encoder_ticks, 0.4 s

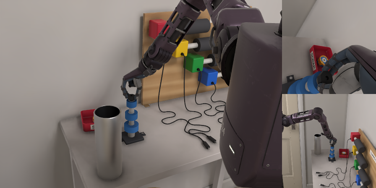R joints -2 115 -56 108 -12 -12 136, 319 -521 186, 1 1 -100, 92 -40 0, 20, tips 13 23 104, 21 55 105, 5 56 105, -8 34 51, -17 33 46. Torso joints 852. Base. Camera 255 379 642, 3 -89 -45, -100 -4 2
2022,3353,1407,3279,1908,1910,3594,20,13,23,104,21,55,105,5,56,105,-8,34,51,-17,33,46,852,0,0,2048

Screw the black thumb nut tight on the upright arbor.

1686,3463,1710,3347,2534,1568,3721,5,14,40,99,18,46,103,5,47,101,-8,34,49,-17,33,44,853,0,0,2048
